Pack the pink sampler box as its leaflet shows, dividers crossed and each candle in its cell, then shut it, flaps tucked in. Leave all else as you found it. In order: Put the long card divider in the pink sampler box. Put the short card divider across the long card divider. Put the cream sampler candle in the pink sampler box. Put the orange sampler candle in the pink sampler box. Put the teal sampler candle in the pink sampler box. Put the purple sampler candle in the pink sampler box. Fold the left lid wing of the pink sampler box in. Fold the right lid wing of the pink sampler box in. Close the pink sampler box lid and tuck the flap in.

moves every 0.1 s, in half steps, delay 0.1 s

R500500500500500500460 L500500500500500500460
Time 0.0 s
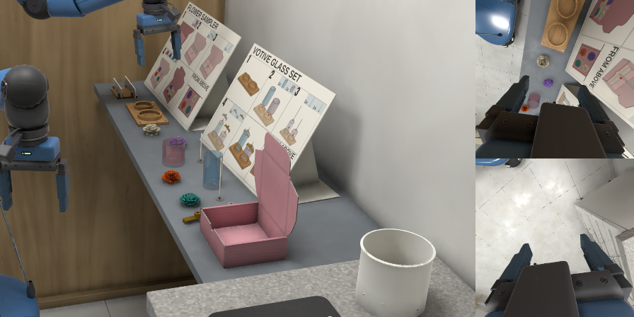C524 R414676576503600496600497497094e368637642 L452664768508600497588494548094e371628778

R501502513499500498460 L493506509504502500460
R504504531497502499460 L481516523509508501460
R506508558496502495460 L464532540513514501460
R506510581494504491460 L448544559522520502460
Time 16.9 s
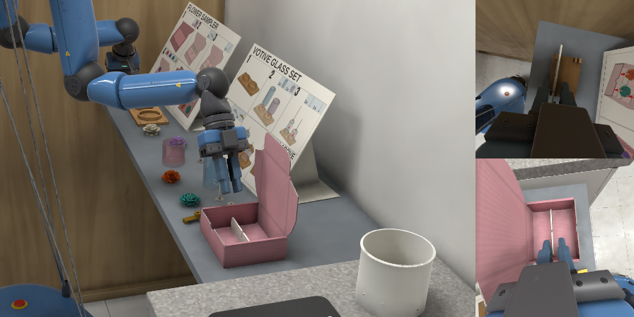C524 R502683627525583450412497452016e414650684 L416706830484589543594501534014e351649774

R464456605502462510540 L500500500
R472468614505458513540
R479482620506452515530
R482492623508448516500
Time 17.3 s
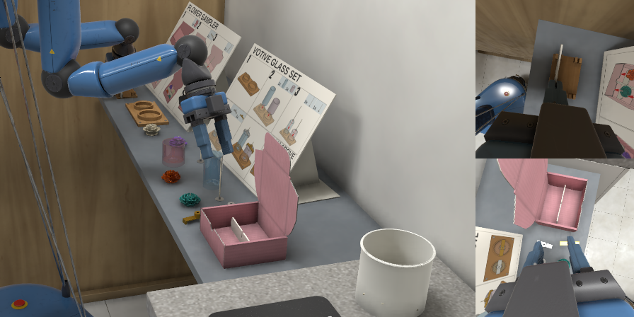C524 R495676651532586461433492427062e402650688 L416706830484589543594500534002e351649774

R484502627508446516500
R484508627507446517500
R478512625507444517500
R477516625506440515500
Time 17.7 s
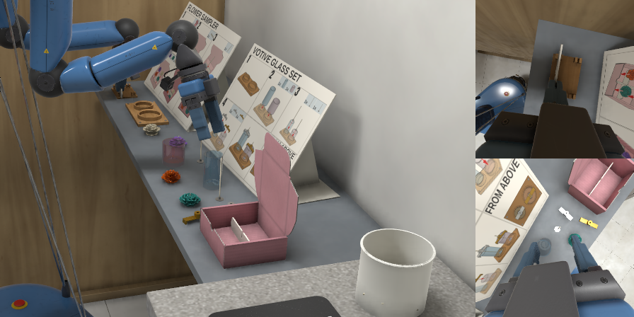C524 R491677679533592479469489405063e396650686 L416706830484589543594500534002e351649774

R470520624505440513500
R464520622504440511500
R457522620504436509500
R451526616506436509500
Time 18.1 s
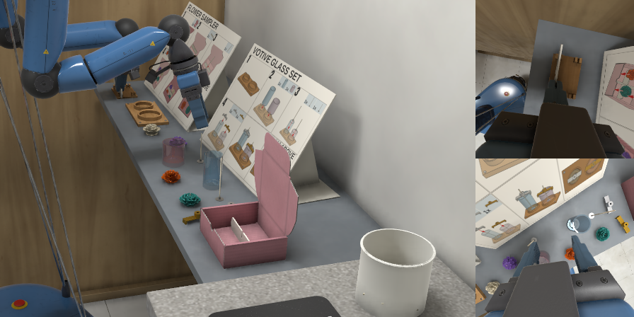C524 R484680703532595494510490401063e394649683 L416706830484589543594500534002e351649774

R448526613507436506500
R443528611507436502500
R438530609508436499500
R435530608510438498500
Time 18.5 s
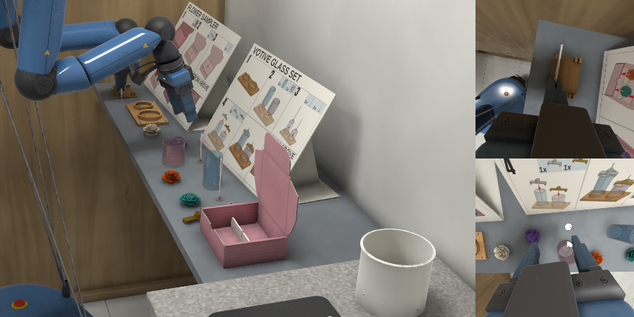C524 R470687730527595514560494420063e392648675 L416706830484589543594500534002e351649774

R432534605514440497500
R430534601516442496500
R434532589516450496500
R441528575516460498500
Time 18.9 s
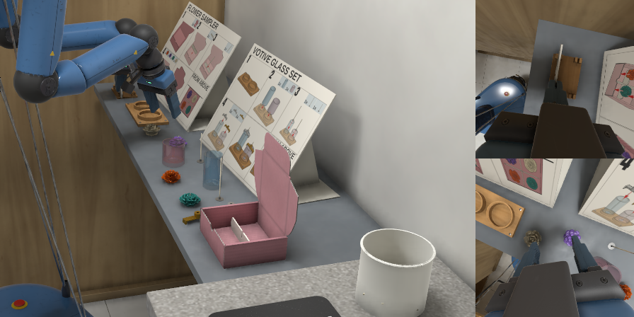C524 R455694751521592533588498452063e393648670 L416706830484589543594500534002e351649774

R459522553514472499500
R474514532510482498500
R487508516
hold
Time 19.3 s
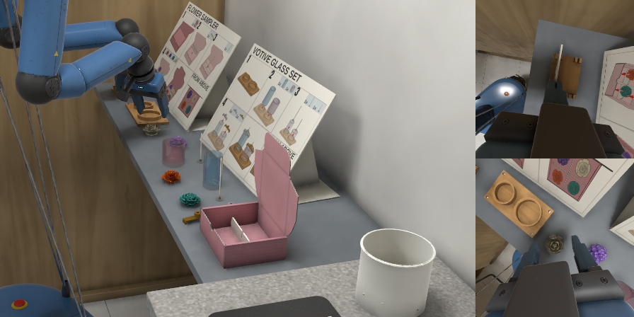C524 R449697759516589542594499465063e395648669 L416706830484589543594500534002e351649774

hold
hold
R500516500 L500482500
R499534503 L500460500
R499546503 L503442497500504500500
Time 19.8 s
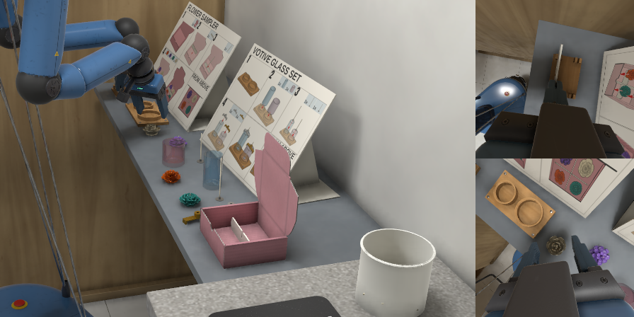C524 R449700760516589542594500465063e395648669 L416703830485589543594500534002e351649774

R500550500 L507430491502510499500
R500540500 L519418471504528499500
R500526500500500500482 L530410451504548499500
R499514498 L534414446502552499500
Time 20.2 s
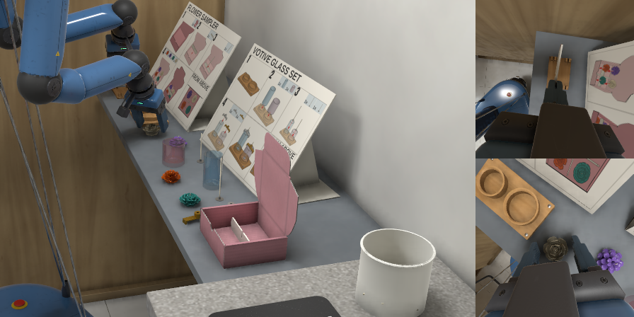C524 R449710760516589542594500465063e395648669 L419687826493589546598498518002e348649772

L529426448498548501500
L521446460497538503500
L514466475497524503500
L508484488498512501500
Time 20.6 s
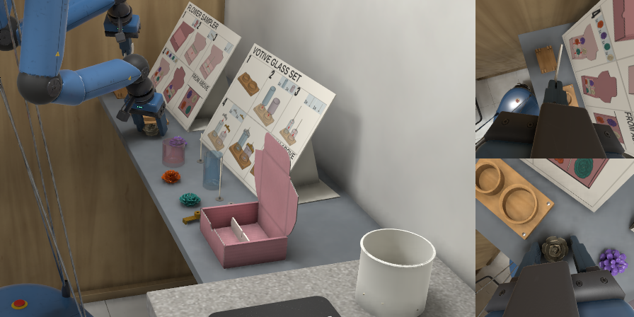C524 R449711760516589542594500465048e395648669 L425672816507589545599499486002e349649771

L503496497
hold
hold
hold
R498482501
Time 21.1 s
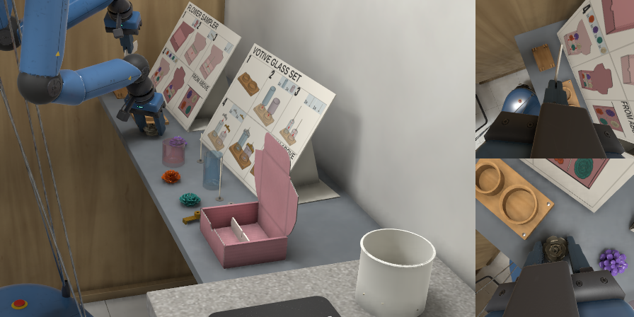C524 R449711760516589542594500465047e395648669 L425671815509589544598499482002e349649771

R500462500
R501446502
R504432505
R523424519502506499500
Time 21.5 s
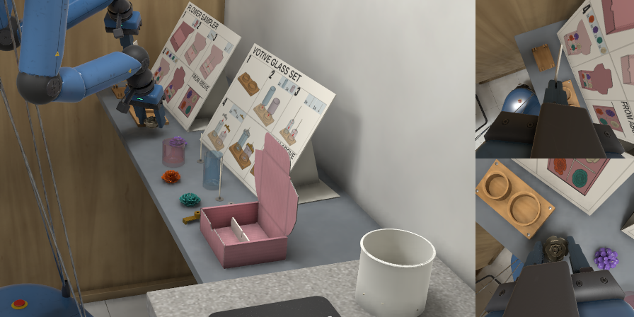C524 R449701760516589542594500465047e395648669 L425671815509589544598499482002e349649771

R543422537504514499500
R551420542503518497500
R550416540503518497500
R541422533504516499500
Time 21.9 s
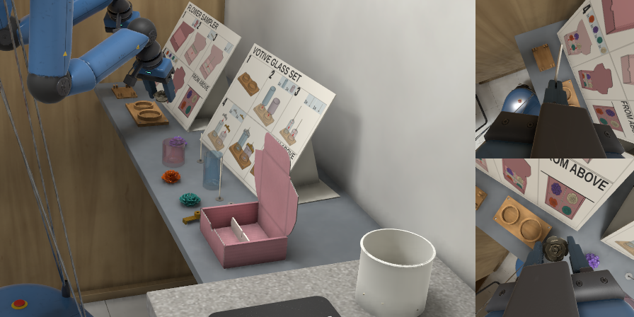C524 R458683768522588542589499455047e402650680 L425671815509589544598499482002e349649771

R533434523504514499500
R523452515501512497500
R514468507502508499500
R506484504
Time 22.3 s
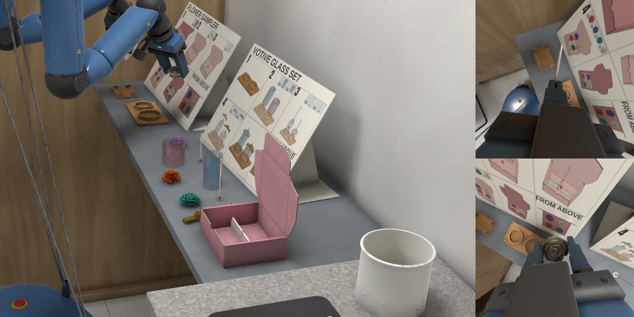C524 R465670773527587542584499446047e407650687 L425671815509589544598499482002e349649771

hold
hold
hold
B499498499
B498494496
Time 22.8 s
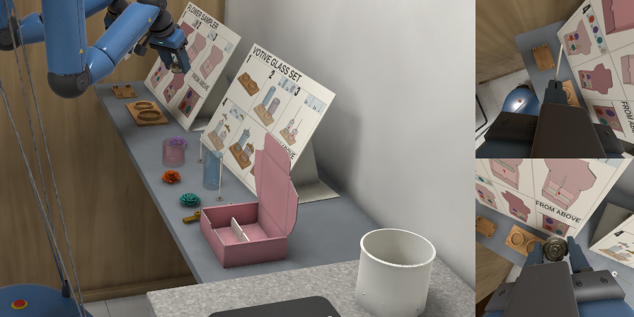C524 R465669773527587542584500446047e408650687 L425671815509589544598499482002e349649771

B497489494
B495485491
R502500495500500500500 B493480489
B492476487
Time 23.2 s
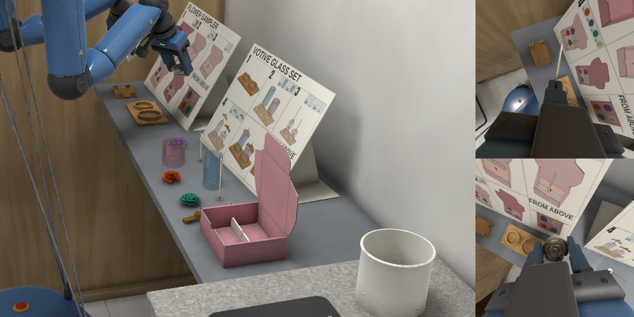C524 R468670765528587541583499444047e409650680 L430671808510589544598499480002e353649765

B491473484
B489470482
B488466480
B487463478
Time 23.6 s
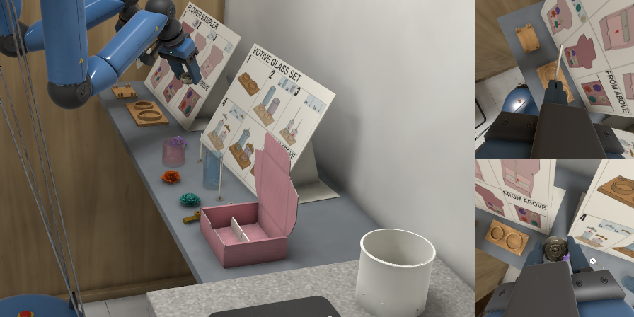C524 R475670750530587540580499440047e412650668 L438671794512589544597499476002e359649755

B486460477
B485458476
B484455474
L499498498 B483454472
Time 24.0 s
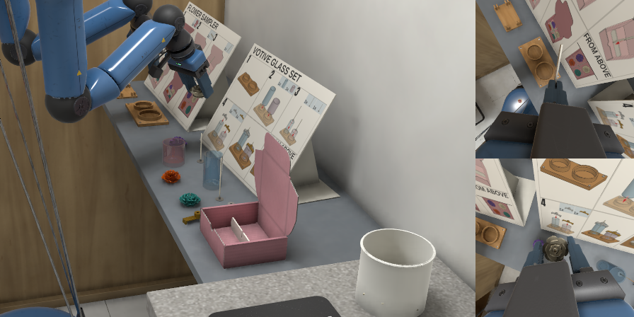C524 R485670720533587537575499434047e416650641 L452671767515589543595499468002e371649732

B483453472
B482452472
B482451471
B482451471
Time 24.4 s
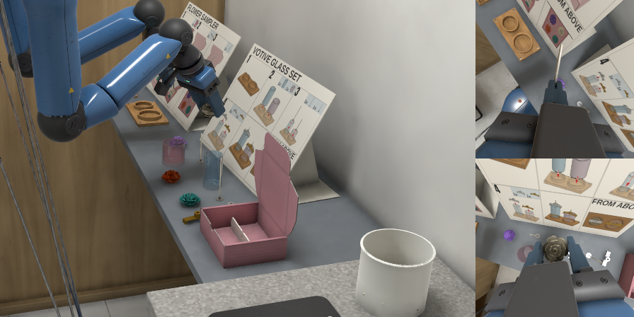C524 R493670687536587534569499428047e417650614 L464671737519589541592499460002e380649709

B482451471
R500498500 B483451471
B483452472
B483453473
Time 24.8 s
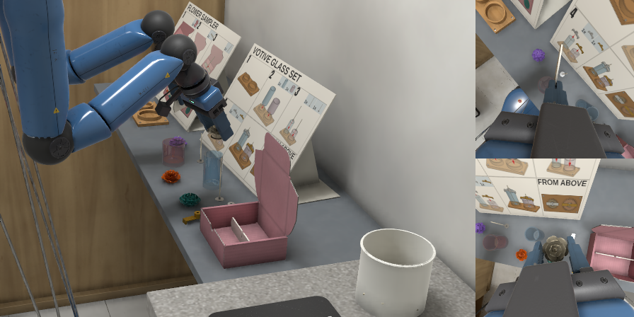C524 R498669652539587531562499422047e416650587 L474671705523589539588499452002e388649685

B484455474
B485457475
B485460476
B486463478
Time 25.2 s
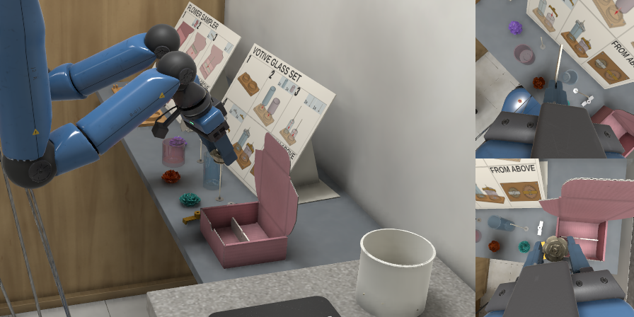C524 R500669621542587527556499417047e412650564 L480671676526589537583499445002e392649664

B488466480
B489469481
B491472483
B492476486
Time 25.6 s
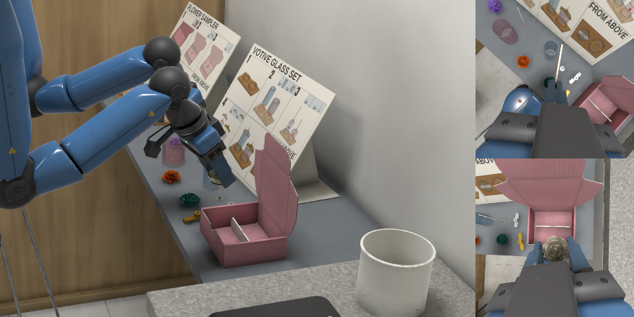C524 R499669598543587525550499414047e409650547 L483671653528589536580499440002e395649648

B493480489
B494484491
B496488493
B498492495
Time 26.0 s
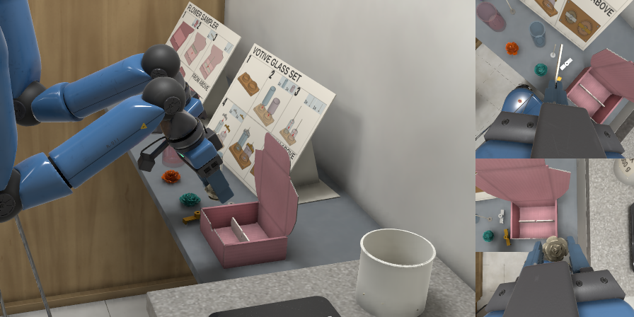C524 R498669585544587523548499412047e407650538 L484671641529589535578499437002e396649639

hold
hold
hold
hold
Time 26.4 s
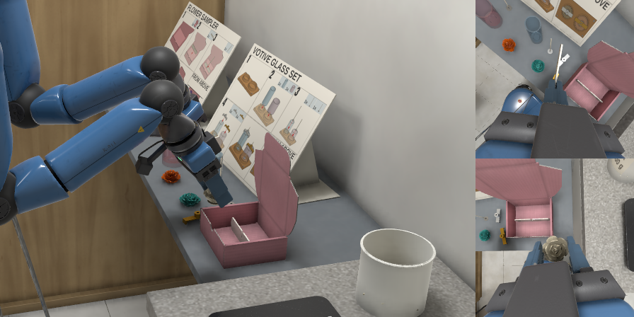C524 R498669583544587523547499412047e407650537 L484671639529589535577499437002e396649638

hold
hold
hold
hold
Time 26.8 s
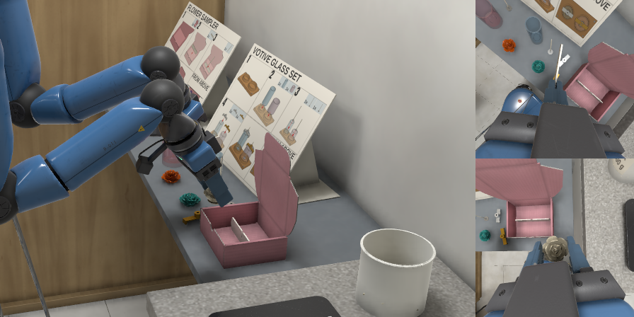C524 R498669583544587523547499412047e407650537 L484671639529589535577499437002e396649638

hold
R514508497503506501500 L512512493500508500500
R528516489504516500500 L525526477501518497500
R547524477507524502500 L537538453500528496500
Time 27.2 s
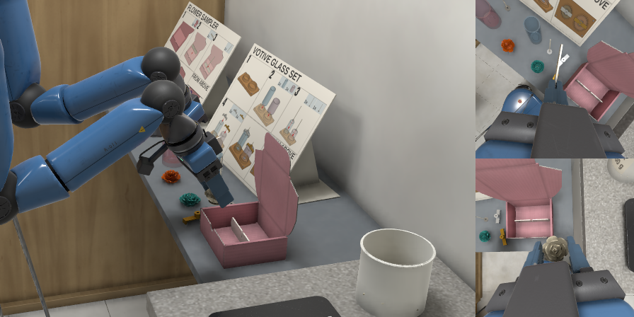C524 R500671582545587522544501410047e408650537 L486673638531589533574499433002e396649638

R562530467512532502500 L544544431498540494500
R569532451513536501500 L547550417500546496500
R572528437511538500500 L548552414502544495500
R562524434507534502500 L547548430502536499500
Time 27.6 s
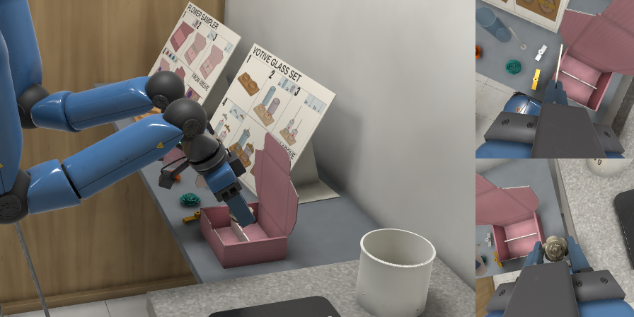C524 R514677574549586518520509402047e414650539 L496683622542588523551498414002e399649636

R545518441503528503500 L544538453500526504500
R529514454501520504500 L533528470500518506500
R516510470501512504500 L522518480500512504500
R507502486501506502500 L513508489
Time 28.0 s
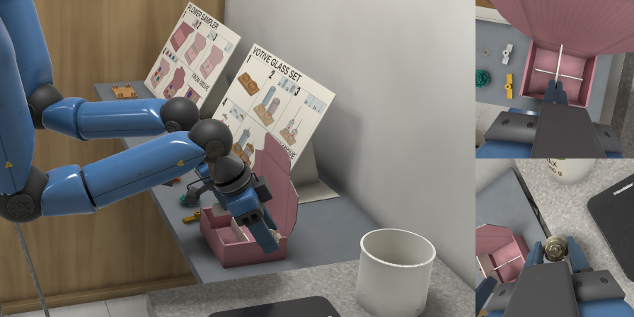C524 R524682562549586511502512401047e419649539 L505691613543589516535500406002e406647633

hold
hold
R498500501
L500500500
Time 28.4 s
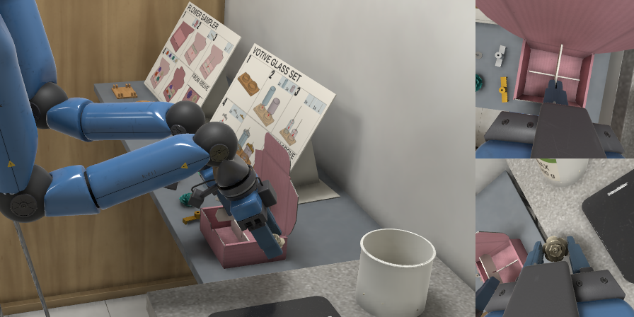C524 R524682561549587511500512401047e419649539 L505692612543589515534500406002e406647632

L501514497
L502528493
L500532496500502500500
L499528498
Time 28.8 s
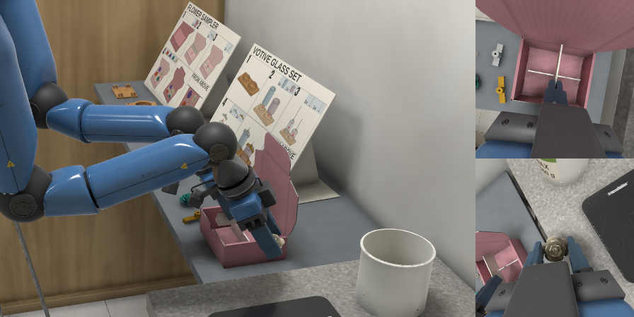C524 R524682561549587511500512401047e419649539 L506696611543589515534500406002e407647632

L498520501
L498512501
L500510500
L500512500
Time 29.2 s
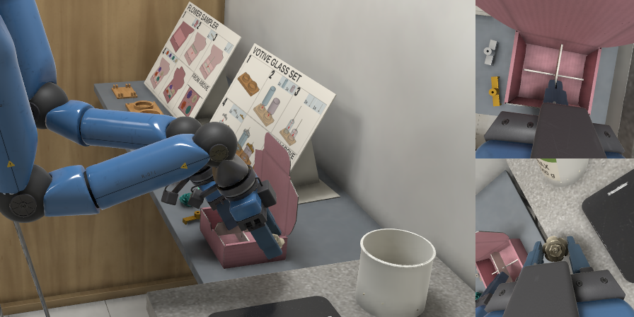C524 R524682561549587511500512401047e419649539 L506700611543589515533500406002e406647632

L500512500
L499510503
L499510503
L499512503
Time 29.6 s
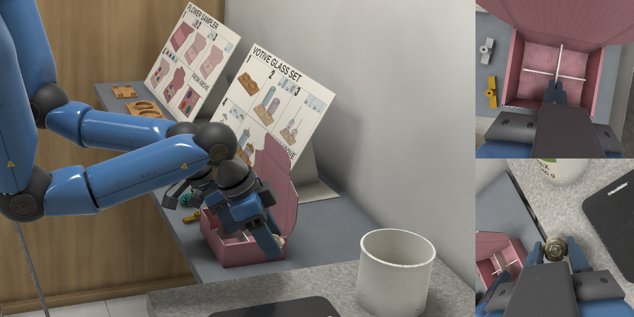C524 R524682561549587511500512401047e419649539 L506703611543589515533500406002e406647632

L498512501
L498512501
L500512500
L500510500
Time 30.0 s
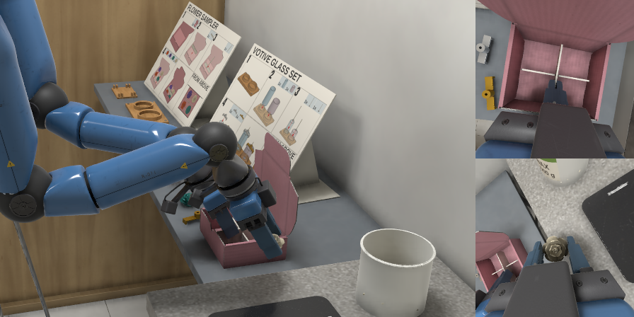C524 R524682561549587511500512401047e419649539 L505706611543589515533500406002e406647632

hold
hold
hold
L500500500501500502514
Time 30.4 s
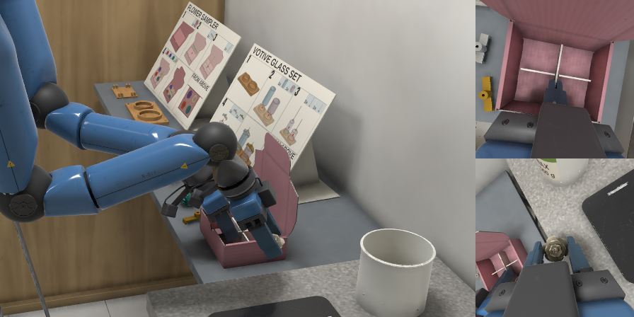C524 R524682561549587511500512401047e419649539 L505707611543589515533500406002e406647632

hold
L500498500
hold
hold
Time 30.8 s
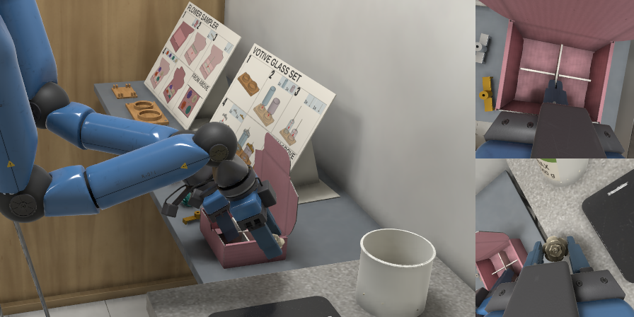C524 R524682561549587511500512401047e419649539 L506707611542589515533500406006e407647632

hold
hold
hold
R493500516501498502500 L500480500
R484500536501496504500 L498458501499498498500
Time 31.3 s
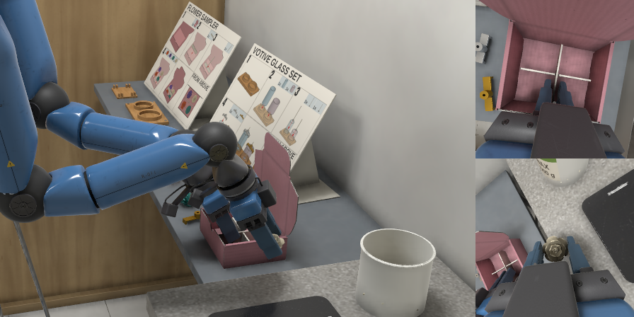C524 R524682561549587511500512401047e419649539 L505706611542589515533501406016e407647632

R482502559500492506500 L494436511497498497500
R484508579499488509500 L486422529496496495500
R491514596494482511500 L468436560493494494500
R499518601489478511500 L451458588493492494540
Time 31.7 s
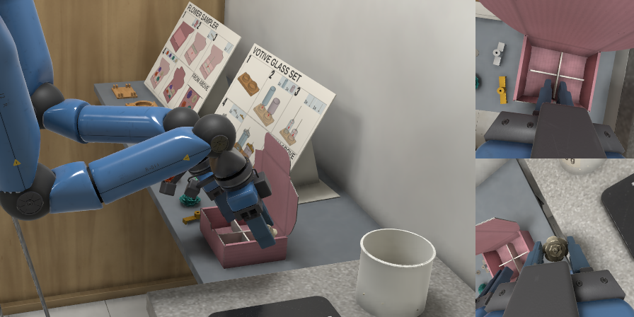C524 R521683573544589514505513401047e421649541 L504694614544589514535498406016e403648634

R506522603484474508500 L444484602497490499540
R507524598481474507500 L441504607501490502540
R506528586485476506500 L442514609503490503540
R506532569491480506500 L444516608508488503540
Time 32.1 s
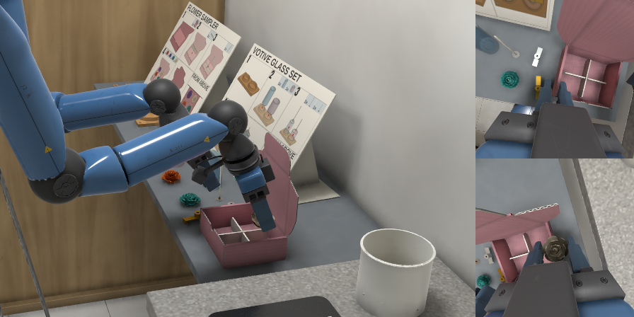C524 R522688596535593510523502403047e432645551 L492689635545588514541494409016e388650641

R504526548498486507500 L447514609508484503536
R503518529500492506500 L447514611507482502500
R501508513 L447512611507482502500
R500502504 L449510611507482502500
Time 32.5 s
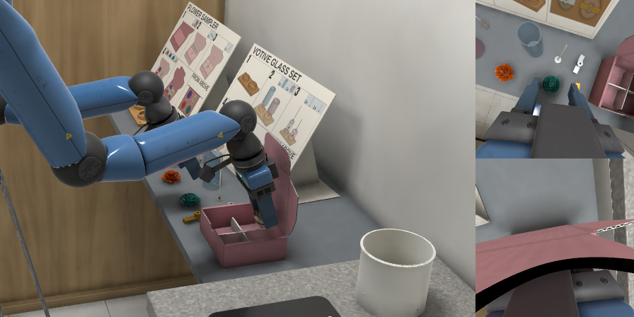C524 R523694608529595509534499406047e439641558 L478692663541588524552499415063e375650641

L456514601503482503500
L466518587499482503500
L478518563496486501500
L488516539
